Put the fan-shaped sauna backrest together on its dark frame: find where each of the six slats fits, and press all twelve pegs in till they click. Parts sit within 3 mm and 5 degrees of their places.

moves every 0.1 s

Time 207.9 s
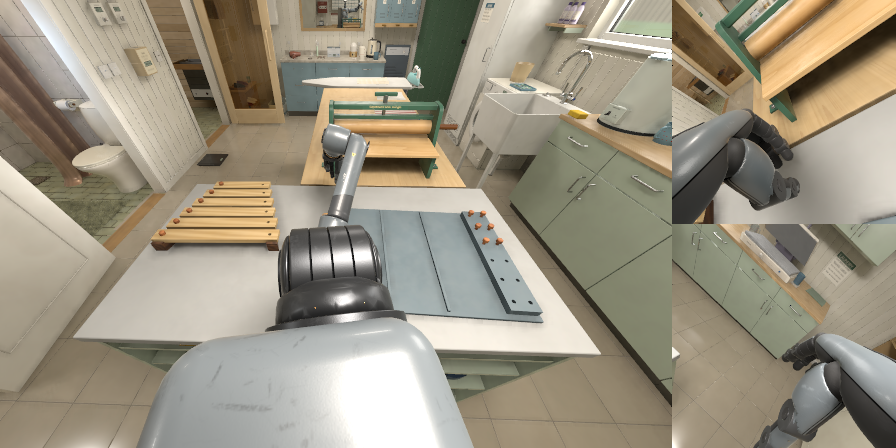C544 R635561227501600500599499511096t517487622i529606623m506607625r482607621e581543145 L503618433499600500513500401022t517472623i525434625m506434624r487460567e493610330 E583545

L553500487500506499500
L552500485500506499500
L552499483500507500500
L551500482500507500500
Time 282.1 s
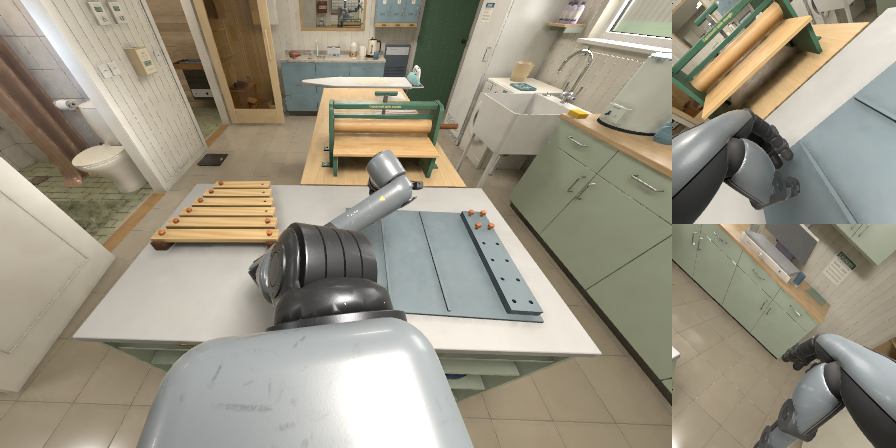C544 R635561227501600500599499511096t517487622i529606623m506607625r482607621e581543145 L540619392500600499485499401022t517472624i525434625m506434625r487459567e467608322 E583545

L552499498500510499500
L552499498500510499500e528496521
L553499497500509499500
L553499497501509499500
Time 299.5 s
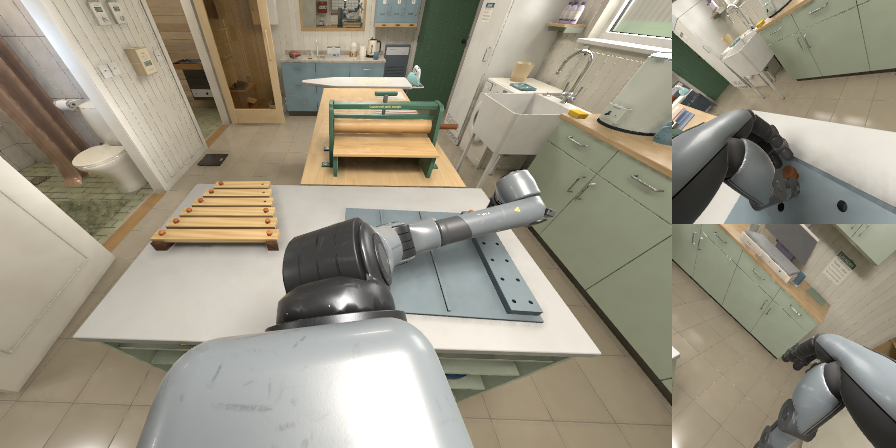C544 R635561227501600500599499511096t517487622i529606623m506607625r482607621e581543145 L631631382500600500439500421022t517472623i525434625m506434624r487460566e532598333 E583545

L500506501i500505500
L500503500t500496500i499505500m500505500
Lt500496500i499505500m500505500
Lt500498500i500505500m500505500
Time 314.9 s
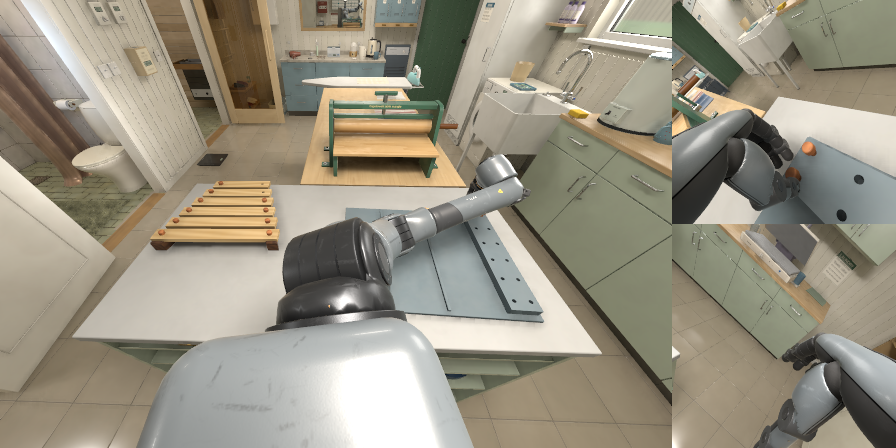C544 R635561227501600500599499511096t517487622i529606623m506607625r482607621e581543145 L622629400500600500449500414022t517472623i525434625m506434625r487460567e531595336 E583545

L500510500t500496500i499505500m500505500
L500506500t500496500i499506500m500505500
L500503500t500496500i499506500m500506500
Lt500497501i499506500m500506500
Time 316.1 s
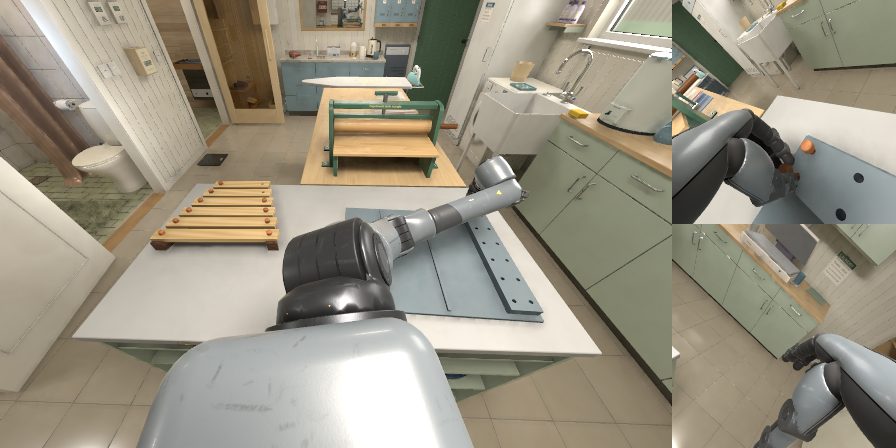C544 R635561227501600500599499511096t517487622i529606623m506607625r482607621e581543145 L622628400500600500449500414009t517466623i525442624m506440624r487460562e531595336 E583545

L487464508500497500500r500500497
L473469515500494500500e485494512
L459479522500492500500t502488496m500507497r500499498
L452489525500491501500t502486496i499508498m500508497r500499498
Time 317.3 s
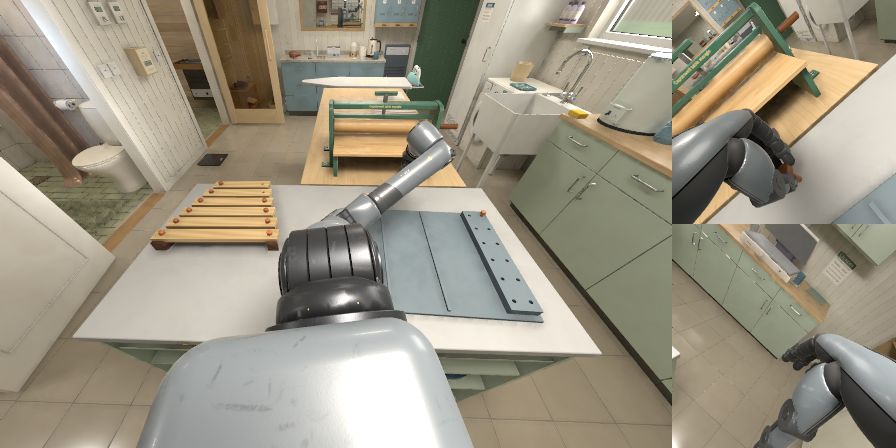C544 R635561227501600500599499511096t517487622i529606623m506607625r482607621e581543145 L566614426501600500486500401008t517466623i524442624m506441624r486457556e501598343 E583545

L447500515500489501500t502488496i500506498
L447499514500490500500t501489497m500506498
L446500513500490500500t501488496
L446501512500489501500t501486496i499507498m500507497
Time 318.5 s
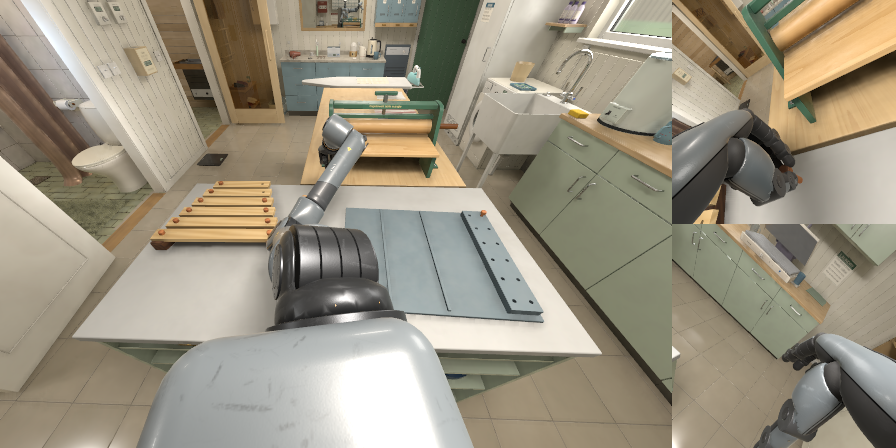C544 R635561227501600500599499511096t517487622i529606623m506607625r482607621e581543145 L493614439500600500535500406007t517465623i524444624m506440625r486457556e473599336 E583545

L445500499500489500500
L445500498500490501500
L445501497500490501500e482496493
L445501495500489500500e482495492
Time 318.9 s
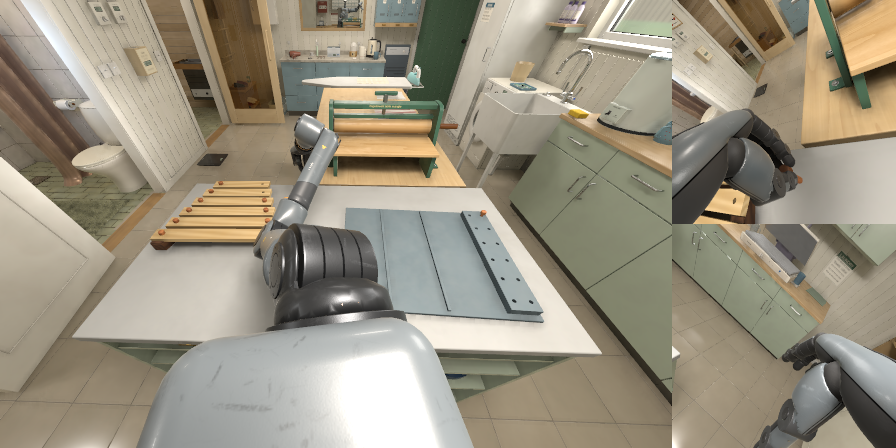C544 R635561227501600500599499511096t517487622i529606623m506607625r482607621e581543145 L469614438500600500549500413007t518465622i524444624m506440625r486457556e466598333 E583545

L445500494500489500500
L445500493500490501500
L446501492500491501500
L448503491500492500500
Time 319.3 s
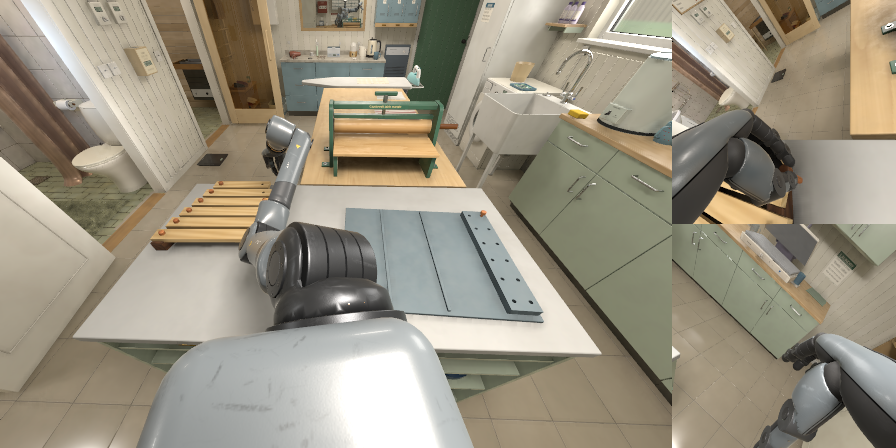C544 R635561227501600500599499511096t517487622i529606623m506607625r482607621e581543145 L444614435500600500562500421007t518465622i524444624m506440625r486457556e459596330 E583545

L452505491500493500500
L465507493
L479508495
L491506497
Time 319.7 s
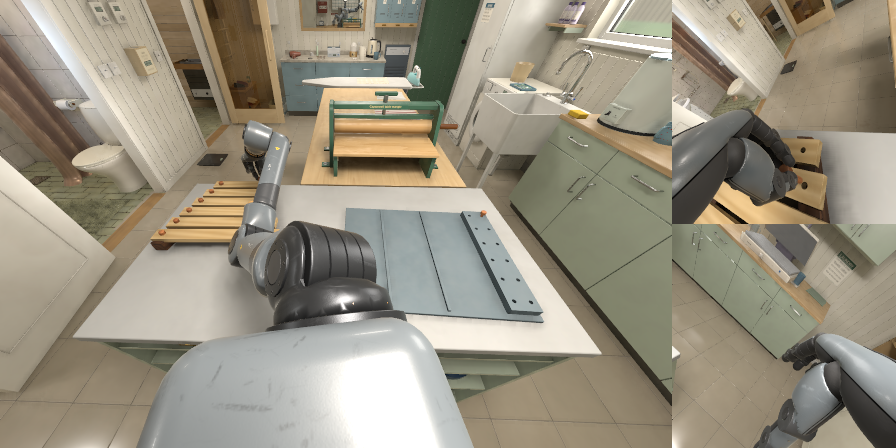C544 R635561227501600500599499511096t517487622i529606623m506607625r482607621e581543145 L429617432501600500567500425007t518465622i524444624m506440625r486457556e455595328 E583545

hold
hold
hold
L500500500
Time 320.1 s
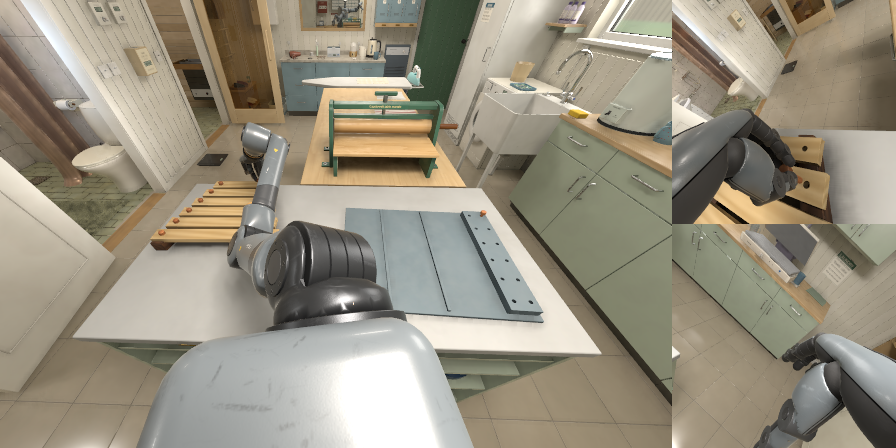C544 R635561227501600500599499511096t517487622i529606623m506607625r482607621e581543145 L428618432500600500567500425007t518465622i524444624m506440625r486457556e455596327 E583545

L500503500
L501505499
L501505499
L501505499
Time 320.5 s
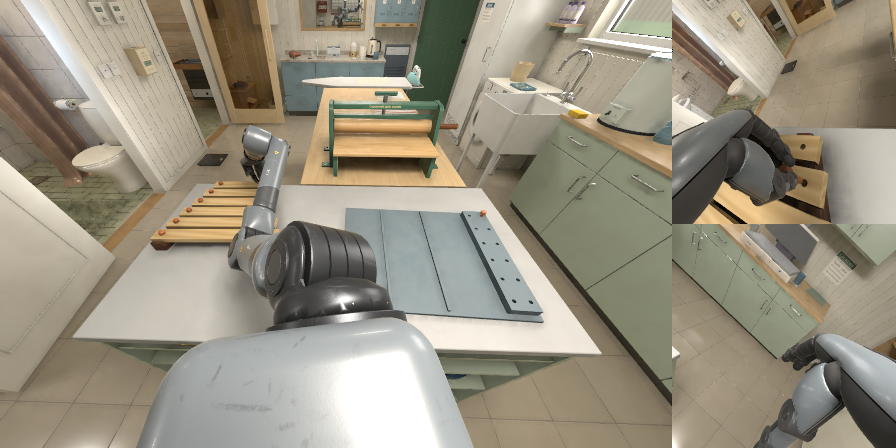C544 R635561227501600500599499511096t517487622i529606623m506607625r482607621e581543145 L428620432500600500567500425007t518465622i524444624m506440625r486457556e455596327 E583545

L500506499
L500505500
L500505500t500485494m500512494
L500505500
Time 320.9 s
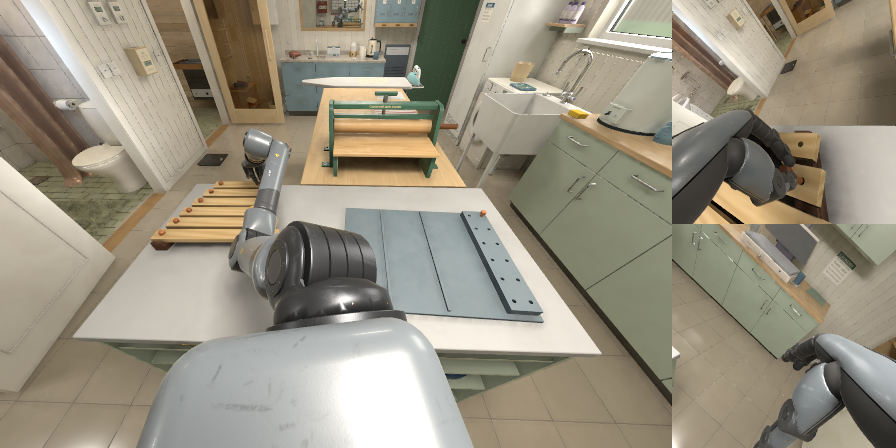C544 R635561227501600500599499511096t517487622i529606623m506607625r482607621e581543145 L428622432500600500567500425007t517465622i524444624m506440625r486457556e456597326 E583545

L500505500
L500505500
L500505500
L500506500
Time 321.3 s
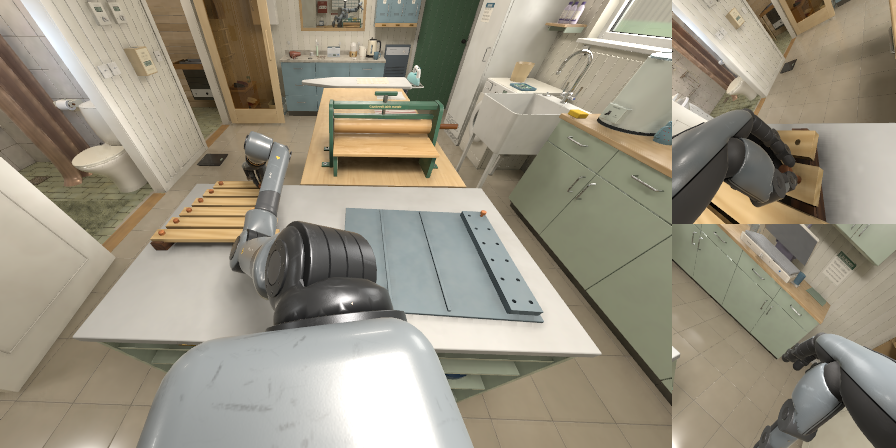C544 R635561227501600500599499511096t517487622i529606623m506607625r482607621e581543145 L428624432500600500567500425007t517465622i524444624m506440624r486457556e456598326 E583545

L500506500
L500505500
hold
hold
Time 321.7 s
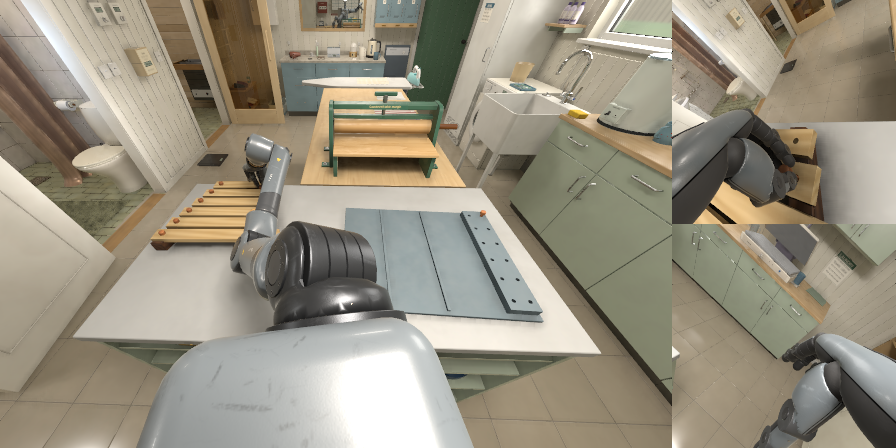C544 R635561227501600500599499511096t517487622i529606623m506607625r482607621e581543145 L428625432500600500567500425007t517465622i524444624m506440624r486457556e456598326 E583545

Lt500486496i500504499m500511495
Lt500493498i500502500m500506498
Lt500501500i500499500m500501500
Lm500499500
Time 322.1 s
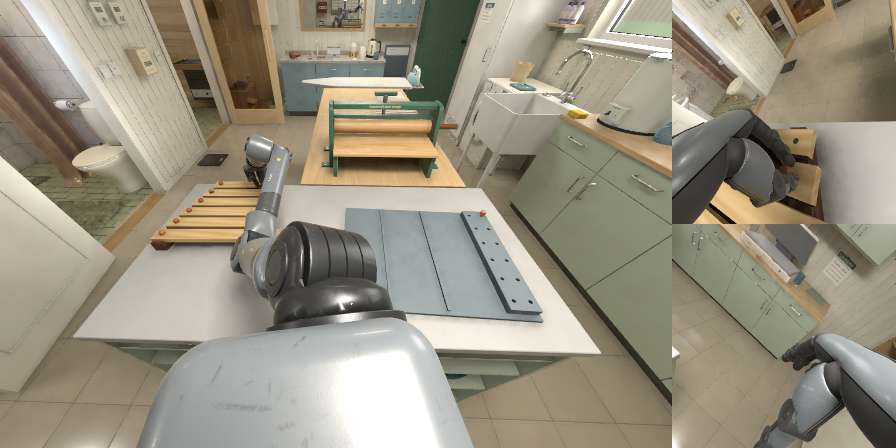C544 R635561227501600500599499511096t517487622i529606623m506607625r482607621e581543145 L428625432500600500567500425009t517467623i524444624m506439625r486457556e456598326 E583545

Lt500501500i500498500m500498500
Lt500501500i500497500m500498500
Lt500502500i500497500m500498500
hold
hold
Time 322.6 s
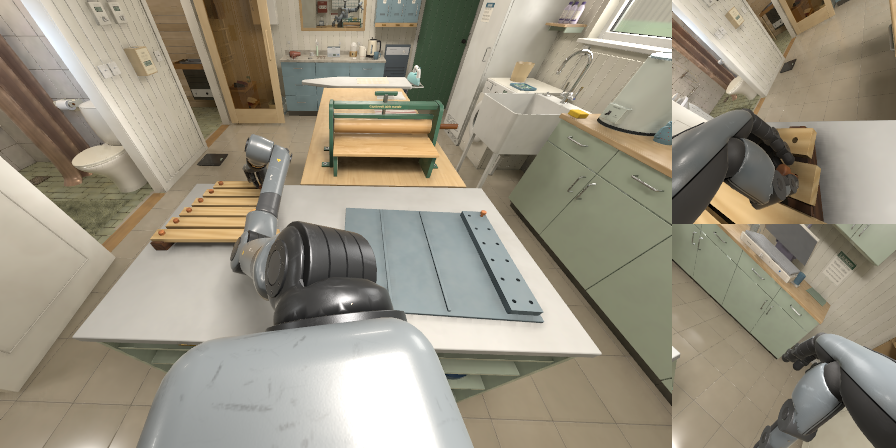C544 R635561227501600500599499511096t517487622i529606623m506607625r482607621e581543145 L428626432500600500567500425014t517469623i525440624m506436625r486457556e456598326 E583545

L500493500500500501500i500497500r500501503
L500484500t500502501i500498501m500501500r500503508
L500483500t500498501i500502501m500506500r500502510e494494502
L501489499
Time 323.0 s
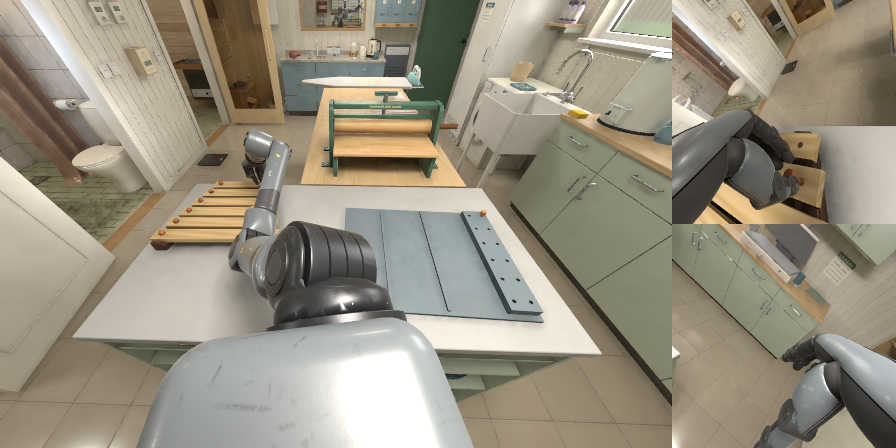C544 R635561227501600500599499511096t517487622i529606623m506607625r482607621e581543145 L428621432499600500567501425016t517470623i525438625m506437625r487460563e455597326 E583545

L502495500t500496501i500505500m500506500r500500504
Lt500495500i499506500m500506500
L500500500t500495500i499506500m500506500
Lt500494500i499506500m500506500
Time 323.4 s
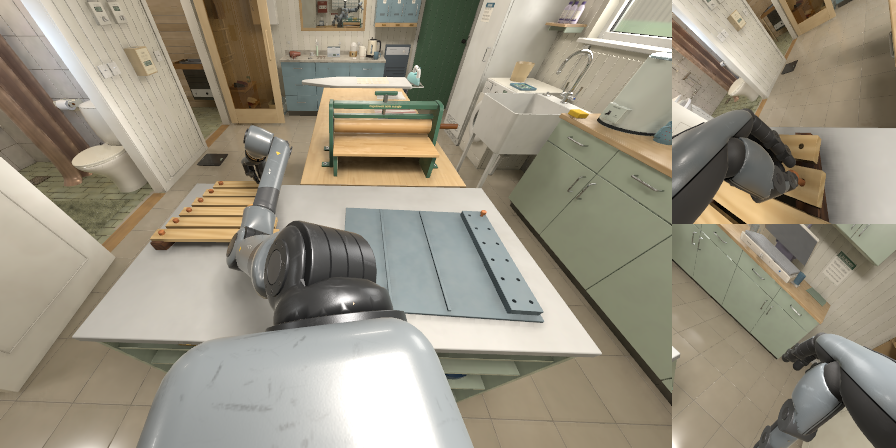C544 R635561227501600500599499511096t517487622i529606623m506607625r482607621e581543145 L429620432499600500567501425003t517465624i524445625m506445625r487460567e455596326 E583545

L500501499t500495500
L500502500t500495500
L500505500t500496499i500503499m500502499
L500508500t500492497i500505498m500504498r500500498
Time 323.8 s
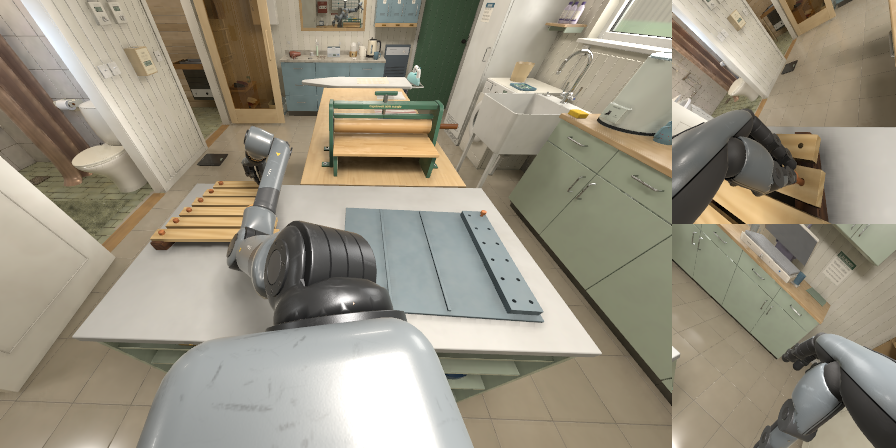C544 R635561227501600500599499511096t517487622i529606623m506607625r482607621e581543145 L429621432499600500567501425000t517460624i524448625m506449625r487460567e455596326 E583545

L500511500t500495498i500504498m500502498r500500497
L500512500t500497499i500502499
L500514499t501496499i500502499m500499501r500500497
L500514500t501489496i500506498m500503499
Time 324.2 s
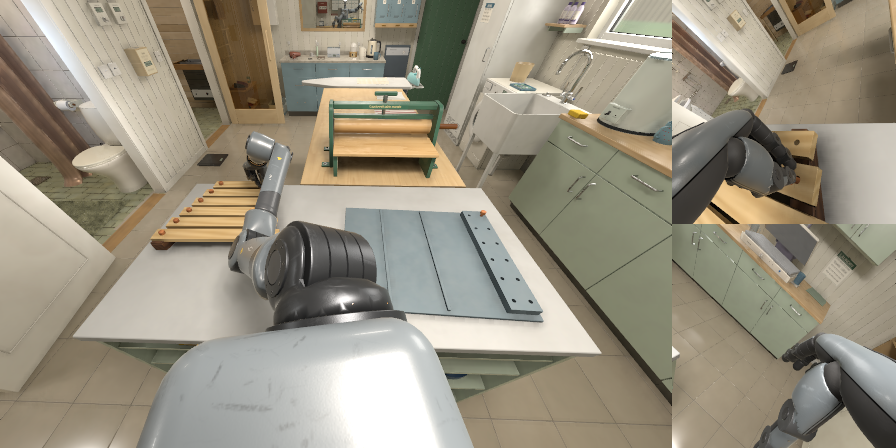C544 R635561227501600500599499511096t517487622i529606623m506607625r482607621e581543146 L429624432499600501566501425000t517460624i524448625m506452622r487460564e455598326 E583545

L500517500t502482493i499512496m500507498r500500497
L499520500t503480492i499512496m500508498r500500497
L499520500
L499518500r500500497
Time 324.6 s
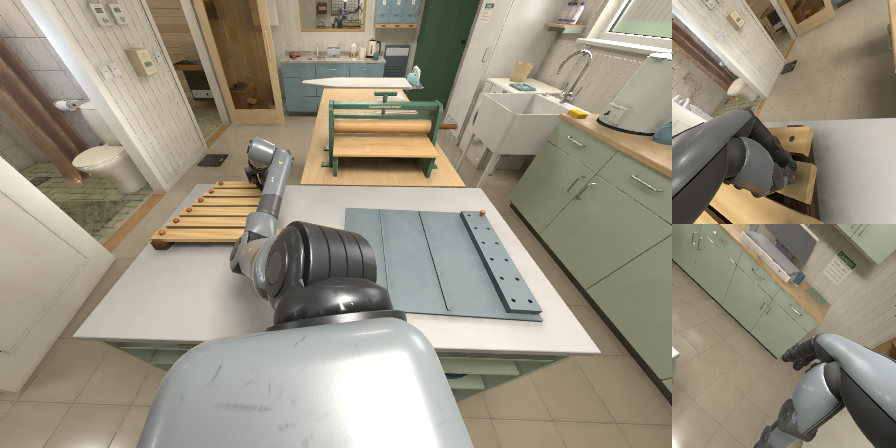C544 R635561227501600501599499511096t517487622i529606623m506607625r482607621e581543146 L429628433499600501566501425000t517460624i524451624m506455622r487460560e456599326 E583545

L499516500i499510496r500499498
Lm500504498r500499498
hold
Lr500499499
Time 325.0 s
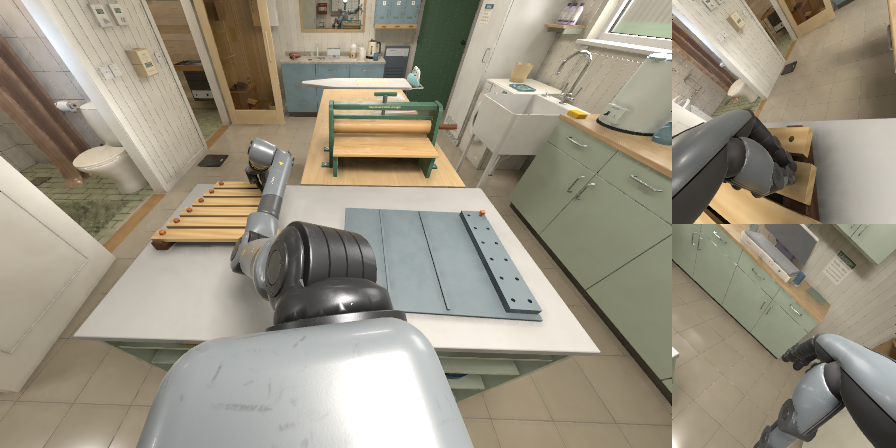C544 R635561227501600501599499511096t517487622i529606623m506607625r482607621e580543146 L429628433498600501566502425000t517461624i524452624m506455621r487459558e456599327 E583545

L498515499r500499499
L499505500
L501489501r500499499
L514480504499503499500t502484493i499507497m500502499r500499500
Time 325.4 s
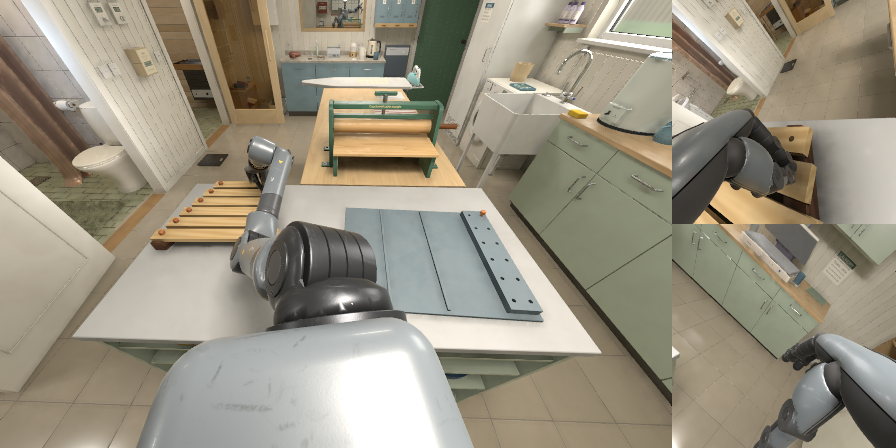C544 R635561227501600500599499511096t517487622i529606623m506607625r482607621e581543145 L429626432499600500567500425000t516460624i524451624m506454623r487458557e456598326 E583545

L534479507500507500500t501496498i500496500m500493501r500501504
L548487506500509500500t501509500i501487501m500486502r500503507
L553493507500509500500t501512500i501484501m500482502r500501506
L555498508500510500500i501486500m500485501r500500506
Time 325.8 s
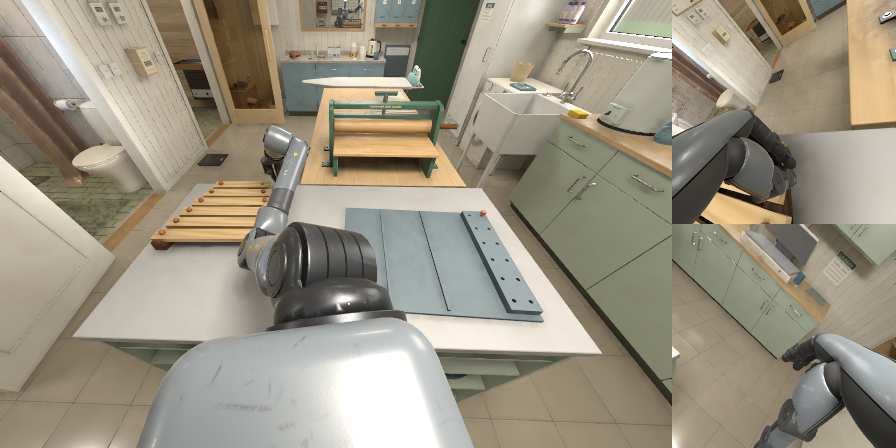C544 R635561227501600500599499511096t517487622i529606623m506607625r482607621e581543146 L448620435499600500557500418007t517466623i524443625m506442624r487460563e460599329 E583545

L554500507500510499500i501491499r500500504e512503505
L554500505500510499500m500497500
L554499504500510499500
L555499502500511499500
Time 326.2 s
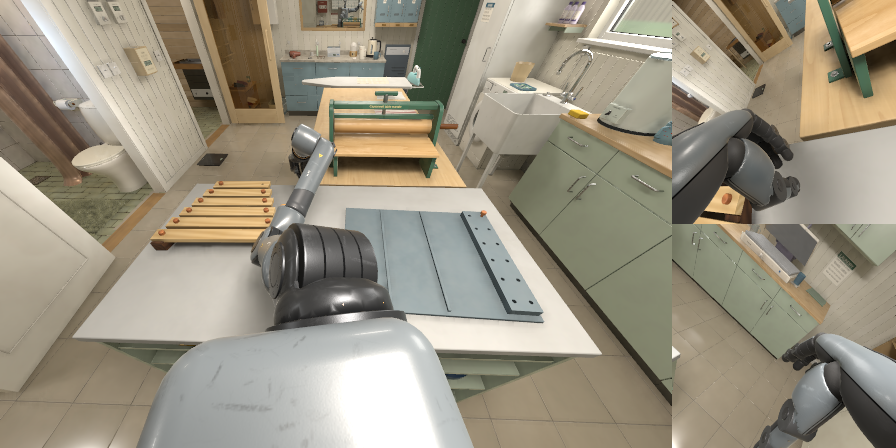C544 R635561227501600500599499511096t517487622i529606623m506607625r482607621e581543145 L472620437500600500544500410021t517472623i525434624m506434624r487460566e467601331 E583545

L555499501500511500500
L554499501500510500500
L554499501500510499500
L555499499500511499500e515499508
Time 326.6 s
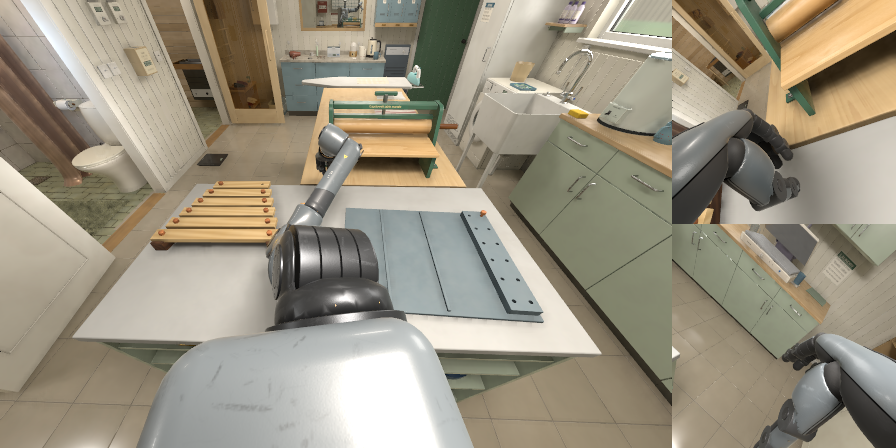C544 R635561227501600500599499511096t517487622i529606623m506607625r482607621e581543145 L496620438500600500529500404022t517472623i525434624m506434624r487460566e474602334 E583545

L555499497500511499500
L554499496500510499500
L554499495499510499500
L554499494500511500500
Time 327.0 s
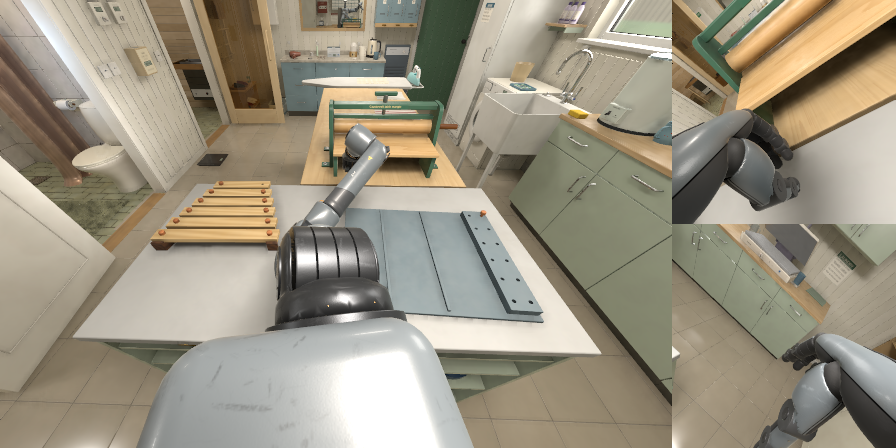C544 R635561227501600500599499511096t517487622i529606623m506607625r482607621e581543145 L521620436500600499513499401022t517472623i525434624m506434624r487460566e482602337 E583545

L554499493500511500500
L554499491500510499500
L554498490500510499500e520496507
L553499490500511499500
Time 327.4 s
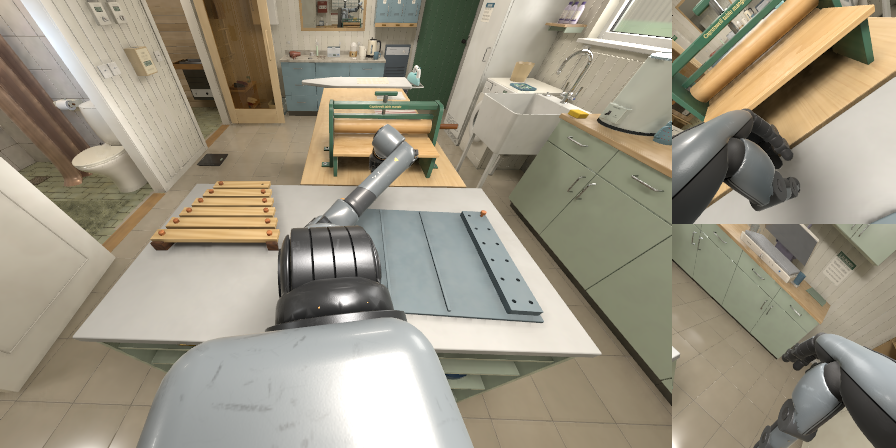C544 R635561227501600500599499511096t517487622i529606623m506607625r482607621e581543145 L545619432500600499497499400022t517472623i525434624m506434624r487460566e492600340 E583545

L553499489500511499500
L553499487500510499500
L553499486500510499500
L553499485500511499500
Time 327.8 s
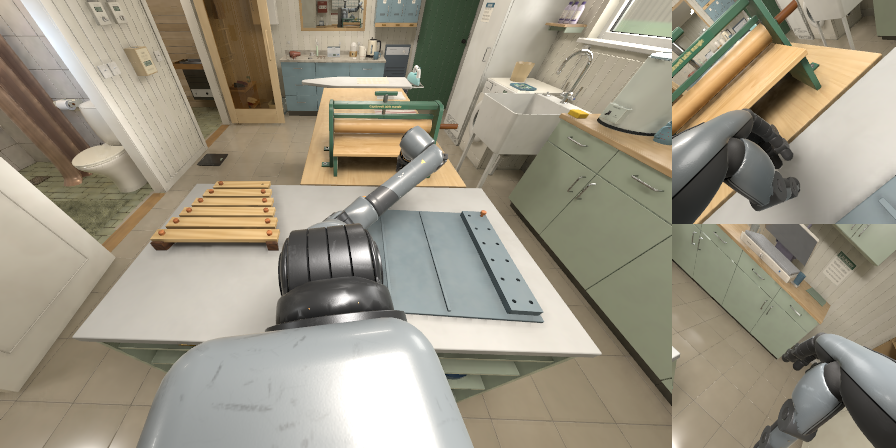C544 R635561227501600500599499511096t517487622i529606623m506607625r482607621e581543145 L569619427500600499481499402022t517472623i525434624m506434624r487460566e503599342 E583545

L552498484500511499500
L551498483500510500500
L551498482500510500500
L551499481500510499500
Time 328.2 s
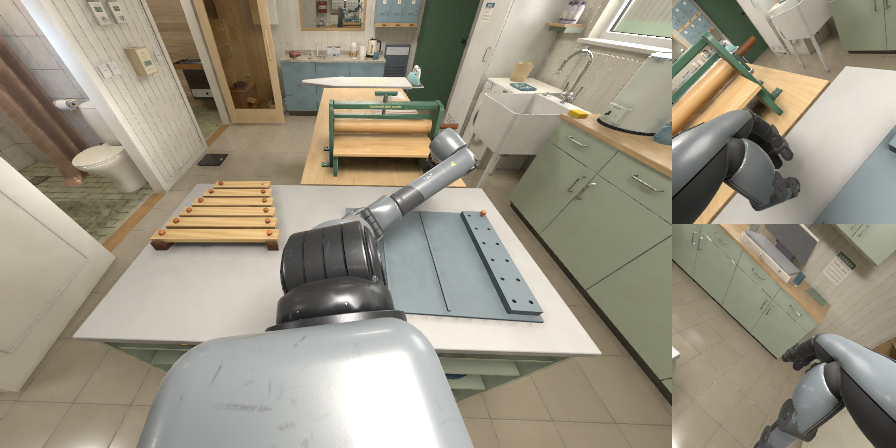C544 R635561227501600500599499511096t517487622i529606623m506607625r482607621e581543145 L592619419500600499466499406022t517472623i525434624m506434624r487460566e516596342 E583545

L551499480500510499500
L551499478500511499500
L550499477500510499500
L548500477500509499500
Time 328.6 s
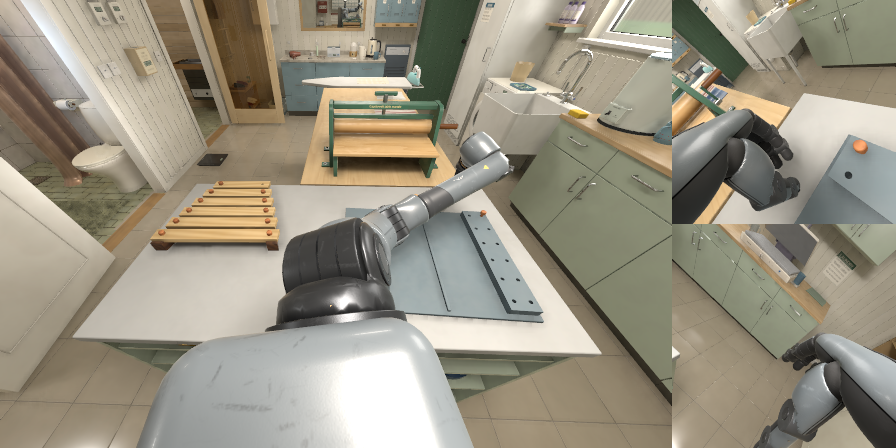C544 R635561227501600500599499511096t517487622i529606623m506607625r482607621e581543145 L614619410500600498451499413022t517472623i525434624m506434624r487460566e530591339 E583545

L546502478501507499500
L537505482501504499500
L524508488
L512507494
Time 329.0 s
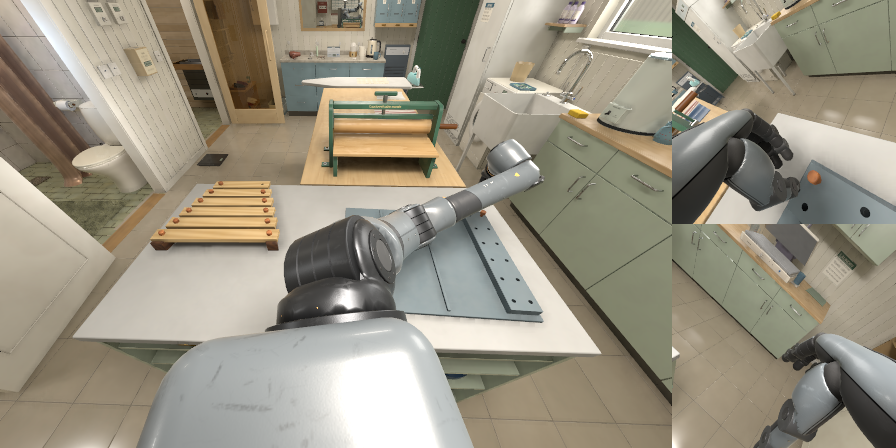C544 R635561227501600500599499511096t517487622i529606623m506607625r482607621e581543145 L630621402501600499445499416022t517472623i525434624m506434624r487460566e541587335 E583545

hold
hold
hold
L500500499
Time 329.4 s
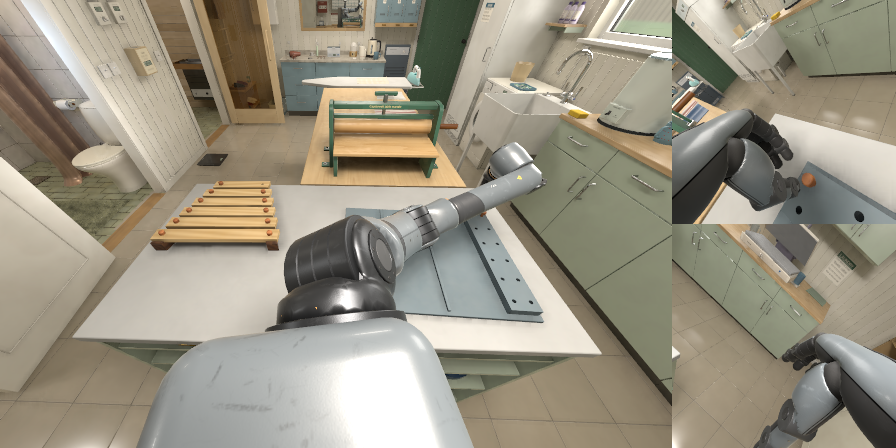C544 R635561227501600500599499511096t517487622i529606623m506607625r482607621e581543145 L631622402501600499446500416022t517472623i525434624m506434624r487460566e542587334 E583545

L501504497500500501500
L502509495501500501500
L503514494
L502517494
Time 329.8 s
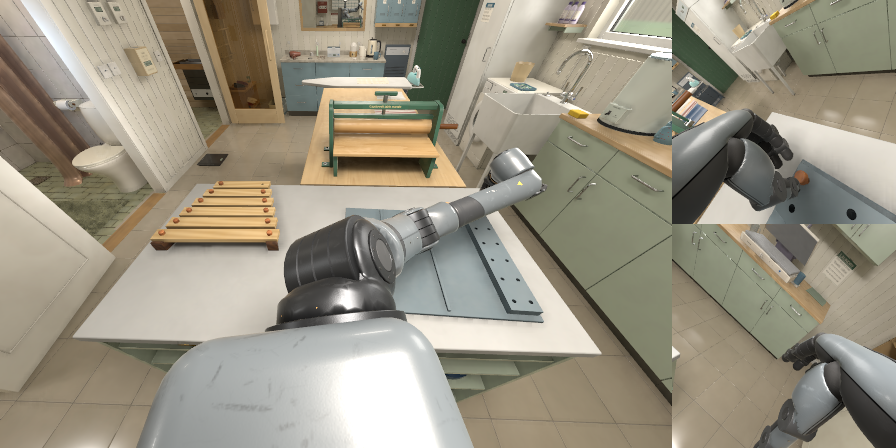C544 R635561227501600500599499511096t517487622i529606623m506607625r482607621e581543145 L632625400500600500446500416022t517472623i525434624m506434624r487460566e542589333 E583545

L501516496
L501514499t500498500i500502500m500502500
L500510500t500496500i500504500m500505500
L500506500
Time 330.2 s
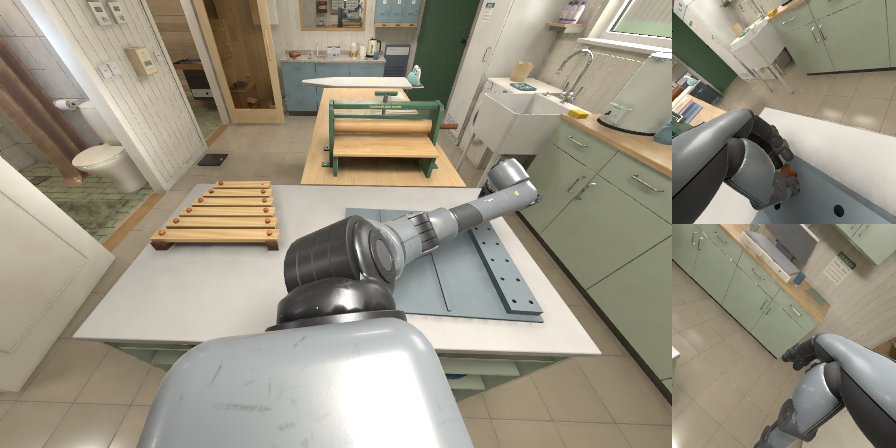C544 R635561227501600500599499511096t517487622i529606623m506607625r482607621e581543145 L632631399500600500445500416019t517471623i525435624m506436624r487460566e542590332 E583545

L499504500t500497500i500504500m500505500
Lt500497500i500504500m500505500
Li500504500m500505500
Lt499502500i500505500m500499500
